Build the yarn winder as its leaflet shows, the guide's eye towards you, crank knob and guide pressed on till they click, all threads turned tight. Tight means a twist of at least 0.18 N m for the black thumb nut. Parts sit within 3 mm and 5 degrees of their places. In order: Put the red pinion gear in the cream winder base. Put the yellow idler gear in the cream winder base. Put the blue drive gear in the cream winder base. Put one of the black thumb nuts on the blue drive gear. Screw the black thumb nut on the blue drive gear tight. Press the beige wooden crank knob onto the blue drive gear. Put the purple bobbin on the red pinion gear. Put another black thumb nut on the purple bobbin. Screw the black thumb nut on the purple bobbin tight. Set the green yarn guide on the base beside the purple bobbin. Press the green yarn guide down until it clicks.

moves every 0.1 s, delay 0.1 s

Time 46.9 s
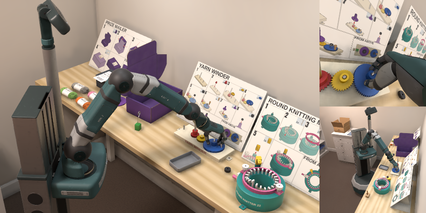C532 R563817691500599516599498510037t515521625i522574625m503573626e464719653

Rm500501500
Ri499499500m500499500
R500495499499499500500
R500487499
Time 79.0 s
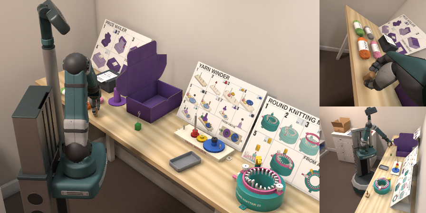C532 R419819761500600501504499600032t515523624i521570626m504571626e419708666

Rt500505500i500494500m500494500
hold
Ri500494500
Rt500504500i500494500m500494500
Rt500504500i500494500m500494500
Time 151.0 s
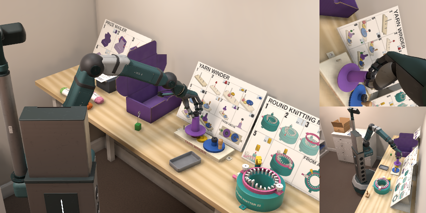C532 R542793713533591474562500579025t515525624i521565626m504563626e434711670

Rt501514497i500490497m501497497
Rt502523494i499484495m501494496
Rt502526492i499483494m501491496
R500500499501502501500t502522493i499485495m500492497
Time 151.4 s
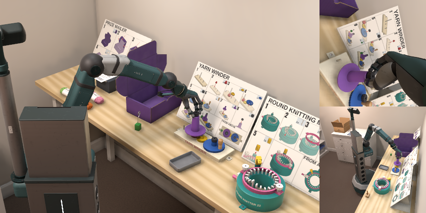C532 R542793713533591474562500579021t516527624i521563625m504563625e434711670

R502500499503506504500t501516496i499489497m500493498
R502499499506509507500
R503499499507512508500t501519494i499487496m500492497
R503499498508513508500t503522493i499486495
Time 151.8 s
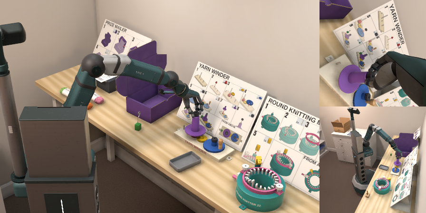C532 R542793713524594477569500572020t514527624i521562625m504563625e435711670

R502499497509514507500t504525491i499485494m500491496
R502499497509514506500
R502499497509514506500
R502499497509515506500
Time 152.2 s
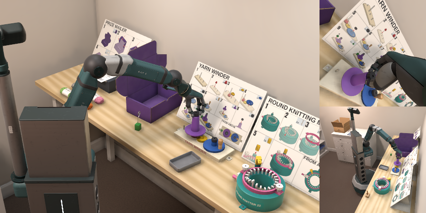C532 R542793713512598485581499558019t513528624i521561625m503562625e437712671

R502498496509515505500
R502498496509515504500
R502499496510515504500
R501499496510515504500t508524492
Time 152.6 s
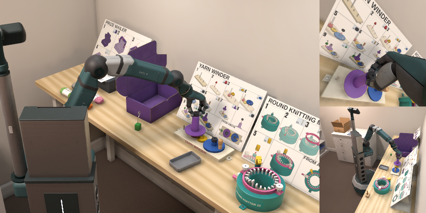C532 R543793713501600499593499536019t511528624i521561625m503563625e438713670

R501498496510515503500
R501499495510515502500
R500499495511515502500t511524492m501489496
R500499495511515502500
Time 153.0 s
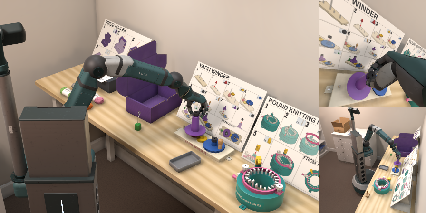C532 R543793713498599515599499515019t510528623i521561625m503564625e437712669

R500499495511515501500
R499500495511514500500
R499500495512514499500
R498500495511513499500t513524492i499486495
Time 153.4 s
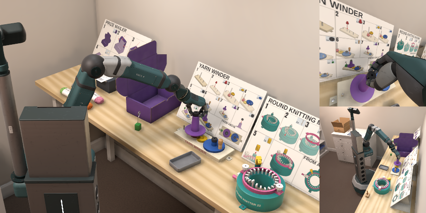C532 R543792713502596529600499496020t510528623i521561625m504564625e435711668

R498500495509510500500
R499500495506507500500
Rt505522492
hold
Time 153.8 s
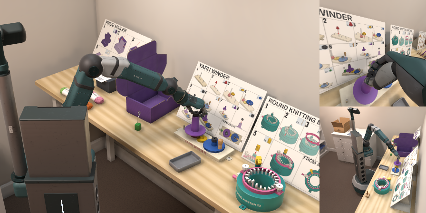C532 R543792713508591541598499482018t518529624i521561625m504564625e433710667

hold
R500499499500500500500 B500500500
hold
Rt504523492
hold
R500500499500500500500
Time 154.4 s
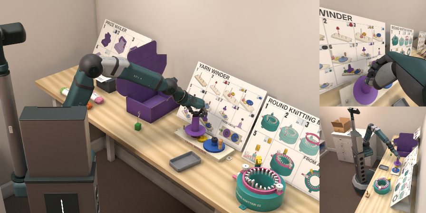C532 R543792713508591541598499482018t517529624i521560625m503564625e433710667

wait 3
Rt502517494i499491496m501491497
Rt501506499i500497499m500497499
Rt500499500i500501500m500501500
Rt501497500i500503500m500503500
Rt501496500i500505500m500505500
Rt500494500i500510500m500508500
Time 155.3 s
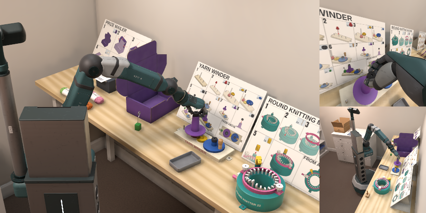C532 R543792713508591541598499482024t517526624i521563625m504566625e434710667

Rt499495500i500510500m500505500
Rt499498500i500506500
Rt499500500i500501500
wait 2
R499498498496497501500t499499500i500502500m501502500
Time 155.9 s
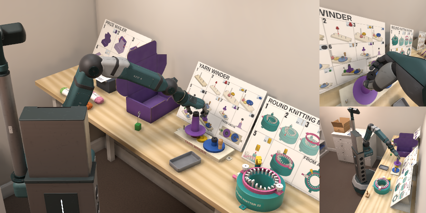C532 R543792713508591541598499482035t516522624i521572625m504572625e434710667

R499497496492493502500
R499497497490490502500
R500498499489488501500
R501498501489487500500
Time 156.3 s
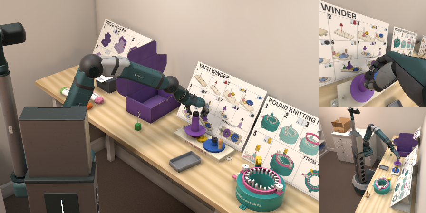C532 R543792711503594533600500491037t515521624i521573625m504573625e434710667

R500499502489486500500
R500499502489486499500
R500499502489485498500
R500500502489485498500
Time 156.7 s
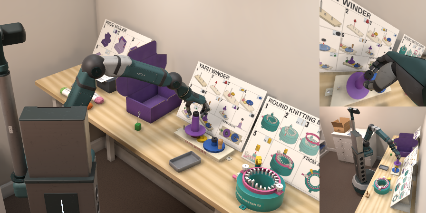C532 R543791711499598518600499509038t515521624i521574625m504574625e436711668

R500500503490486498500
R499500503491486497500
R499500502491486496500
R499500501491486495500
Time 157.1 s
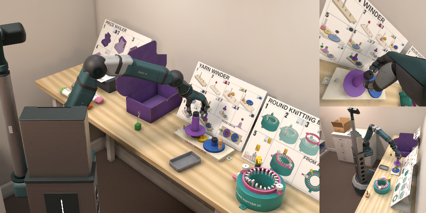C532 R543791711501600500594499534038t515521624i521574625m504574625e437712669

R499501502491486495500
R498501502491485495500
R498501502491486495500
R498501502491486494500
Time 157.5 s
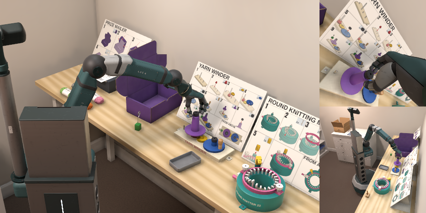C532 R543791711509599489586498551038t515521624i521574625m504574625e436712670

R498501501491486493500
R498501501491487492500
R498501501492488493500
R498501501494490494500
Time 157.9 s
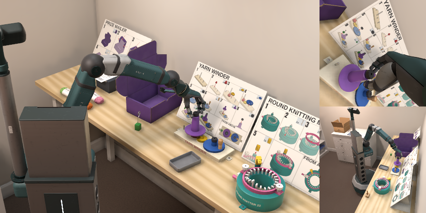C532 R542792712524595478571499570038t515521624i521574625m504574625e435711670

R498501501496493495500
hold
R500500500499499500500
hold
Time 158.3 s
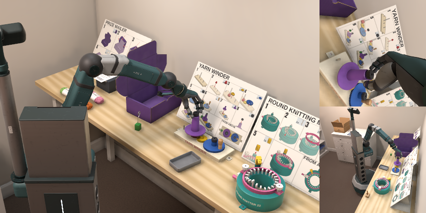C532 R542792712533591475563499578038t515521624i521574625m504574625e433710669

hold
Rt500505500i500496500m500496500
hold
Ri500496500m500496500
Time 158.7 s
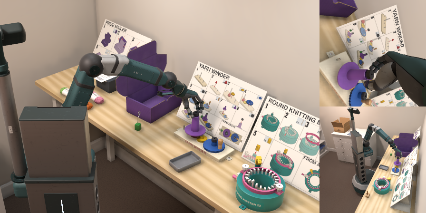C532 R542792712533591474563500578034t515523624i521572625m504572625e433710669

Rt500503500i500496500m500496500
Rt500503500i500495500m500496500
Ri500501500m500496500
Rt500503500i500501500m500496500
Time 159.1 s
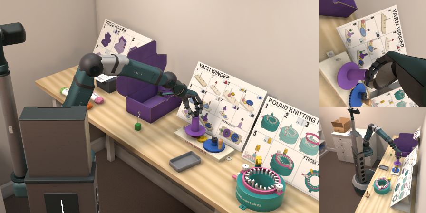C532 R542792712533591474563499578026t515527624i522569626m505567625e433710669

Rt500503500m500501500
Rt500503500m500501500
Rt500499500i500499500m500499500
Rt500506499i499494499m500495499
Rt501512496i499490497m500494498
Rt501510497i499492498
R500499500503504503500t501512496i500491498m500495498
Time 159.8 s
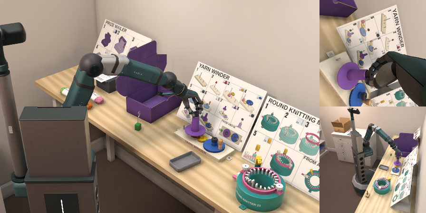C532 R542792712533591474563500578022t515530624i521568625m504566625e433710670

R501499499505508506500t501514496i500490498m500494498
R502499499507511507500t501515495i500489497
R502498499508513508500t502515495m500493498
R502498498509514508500t503516495i499489497
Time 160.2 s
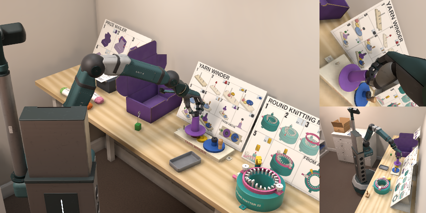C532 R542792712521595478573499569020t514531624i522567625m504565625e435711670

R502498498509514507500t504518494i499488497m500493498
R502498497509514506500t505521493i498487496m500492498
R502498497509515506500t506524491i498485495m501491497
R502498496509515505500t507524491
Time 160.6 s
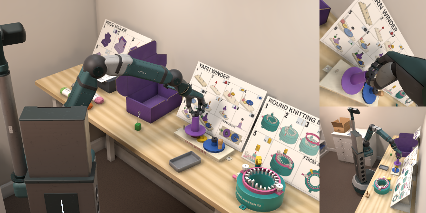C532 R542792712507599488586500552019t512531623i522566625m504564625e437712670

R502498497509515504500t508524491
R501498497510515504500m500493497
R501498496510515504500
R501498496510515503500t511524491
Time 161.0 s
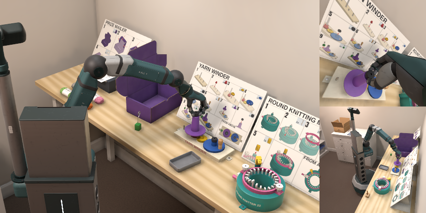C532 R543792712499600502595500531018t510532623i521566625m504563625e437712670

R501498496510515502500
R500498496510515502500
R500499496511515501500t514523492
R500499496511515501500t516523491
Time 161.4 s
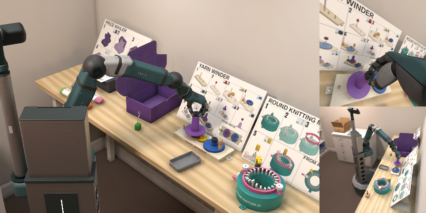C532 R543792712498598518600500510017t508532623i522566625m504563624e436712669

R500499497511514500500
R500499498511514499500t516522491i499485495m500497499
R499499498511513499500
R500499498509510499500
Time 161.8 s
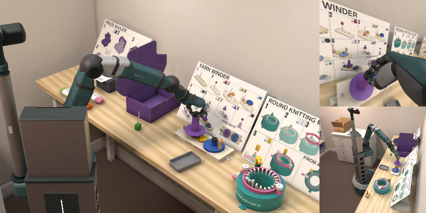C532 R542792711503594534599501489014t509534622i522566625m504560623e434710667

R500499499507508499500t518521492i498483494
R501498500504505499500
hold
hold
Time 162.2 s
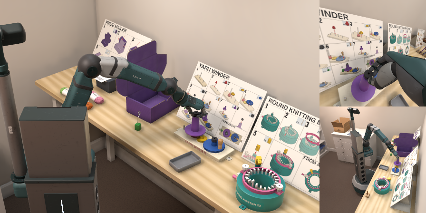C532 R542792710507591542598501479013t509535622i521566625m504559623e432710666

R500500501500500500500
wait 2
Rt517520492i499484495m500498499
Rt512517494i499486496
Rt506507498i500494498m500499500
Rt500499500i501500500m500502501
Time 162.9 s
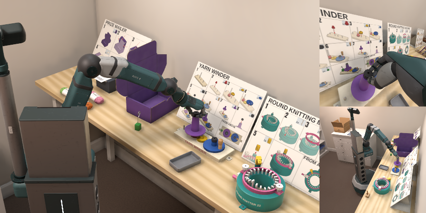C532 R542792710508591542598502479011t510536622i520566625m504557622e432710666

Rt500497500i500503500m500504501
Rt501495500i500504500m500506500
Rt504490501i500507500m500512501
Rt507488502m500514502
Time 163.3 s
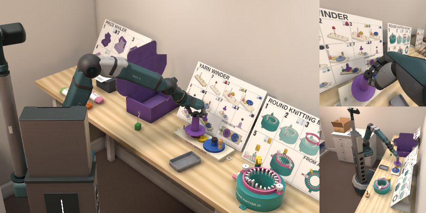C532 R542791710508590542598501479017t508532622i520569625m504560623e432709666

R500501500i501501500
Rt503496501i501497500m500504501
Rm500499501
Rt500501500
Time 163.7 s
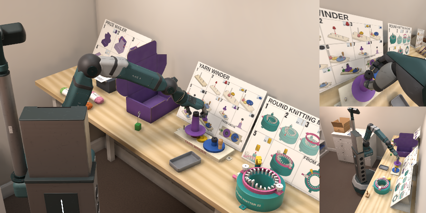C532 R542792711508591542598501479037t515521624i521573625m504573625e432710666

hold
hold
R501499502496496500500t500498500i500502500m500502500
R503497504493491499500
R504497505490489499500
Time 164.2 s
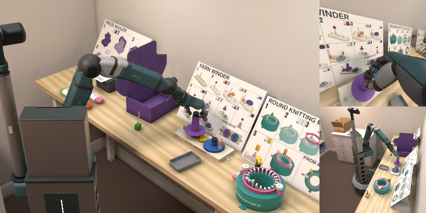C532 R542791711507591540598501482034t515522624i521571625m504571625e433710667

R503498504489487500500
R501499504489487500500
R501499504489486499500
R500499503489486499500
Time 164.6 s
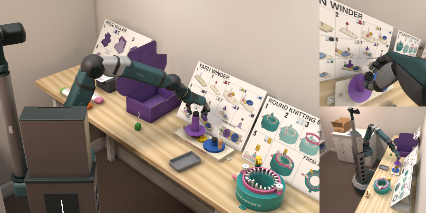C532 R543791712501597526600499500038t515520624i521573625m504573625e435711668

R500499503489486499500
R500500503490486498500
R500501502490486497500
R499500502490486497500
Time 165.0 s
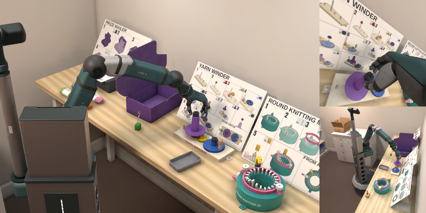C532 R543791712500600509598498522038t515520624i521573625m504573625e437712669

R499500502490486497500
R499500502491486496500
R499500502491486496500
R498500502491486495500
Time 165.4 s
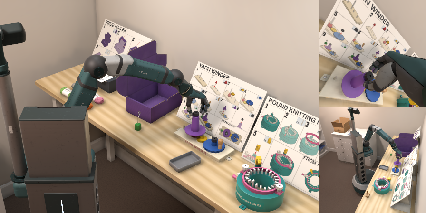C532 R543791712504600496591498540038t515520624i521573625m504573625e437712670

R498501502491486495500
R498500502491486494500
R498501502492487494500
R498501501492487493500
